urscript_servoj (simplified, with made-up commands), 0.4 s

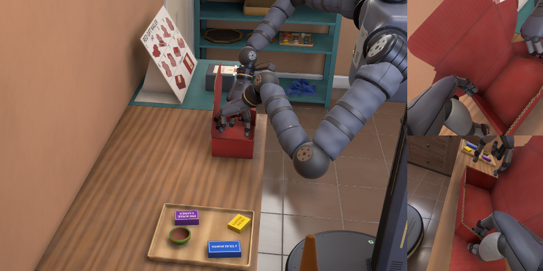R joints 85 47 -123 98 113 -27 -35, 460 -155 828, -16 0 -99, 38 92 -6, 2, tips 16 37 125, 24 55 125, 7 54 125, -10 43 56, -22 42 51. L joints 37 32 -56 119 24 -84 47, 480 74 901, -1 1 -100, -96 29 1, 68, tips 15 -5 125, 24 -89 126, 6 -88 125, -10 -40 66, -21 -39 59. Torso joints 735. Base. Camera 361 1552 1763, 13 -85 -51, -99 -15 0
right: servoj([1.4870, 0.8169, -2.1385, 1.7093, 1.9709, -0.4667, -0.6151])
right: rq_move(249)
right: set_thumb([0.016, 0.037, 0.125])
right: set_index([0.024, 0.055, 0.125])
right: set_middle([0.007, 0.054, 0.125])
right: set_ring([-0.010, 0.043, 0.056])
right: set_little([-0.022, 0.042, 0.051])
left: servoj([0.6494, 0.5525, -0.9741, 2.0698, 0.4156, -1.4696, 0.8141])
left: rq_move(75)
left: set_thumb([0.015, -0.005, 0.125])
left: set_index([0.024, -0.089, 0.126])
left: set_middle([0.006, -0.088, 0.125])
left: set_ring([-0.010, -0.040, 0.066])
left: set_little([-0.021, -0.039, 0.059])
set_torso([0.735])
set_base([0.000, 0.000, 0.0000])

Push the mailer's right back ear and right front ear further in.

right: servoj([1.5026, 0.8227, -2.1392, 1.7225, 1.9650, -0.4757, -0.6024])
right: rq_move(138)
right: set_thumb([0.015, 0.017, 0.124])
right: set_index([0.024, 0.077, 0.125])
right: set_middle([0.007, 0.077, 0.125])
right: set_ring([-0.010, 0.041, 0.061])
right: set_little([-0.022, 0.040, 0.056])
left: servoj([0.6821, 0.6257, -0.9794, 2.0412, 0.6246, -1.2791, 0.5318])
left: rq_move(68)
left: set_thumb([0.015, -0.004, 0.125])
left: set_index([0.024, -0.090, 0.125])
left: set_middle([0.006, -0.089, 0.125])
left: set_little([-0.021, -0.039, 0.060])
set_base([0.000, 0.000, -0.0002])
